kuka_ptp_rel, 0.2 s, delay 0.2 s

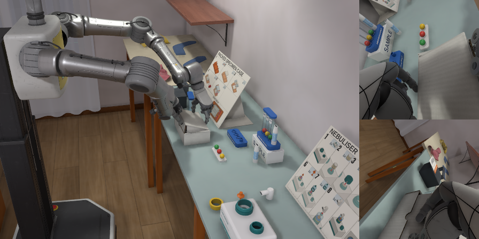R joints 83 43 -118 99 -13 -9 62, 622 -18 106, 48 3 -88, -7 100 0, 12, tips 15 30 134, 17 70 135, 7 47 80, -11 43 71. L joints 81 28 -100 74 81 -42 13, 733 51 78, -9 29 -95, -59 76 29, 52, tips 11 -4 134, 17 -96 135, 7 -47 80, -11 -44 71. Torso joints 796. Base. Camera 410 -1562 965, 12 87 -48, 99 -14 0

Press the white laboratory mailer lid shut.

R: PTP_REL {A1 1.75, A2 -1.97, A3 -1.30, A4 -5.12, A5 3.76, A6 6.82, A7 0.89}
L: PTP_REL {A1 -0.21, A2 0.45, A3 0.04, A4 0.65, A5 -0.81, A6 0.67, A7 1.09}
L: GRIP(47.5)
L: SET_thumb({thumb_x 1.0, thumb_y -1.0, thumb_z -0.2})
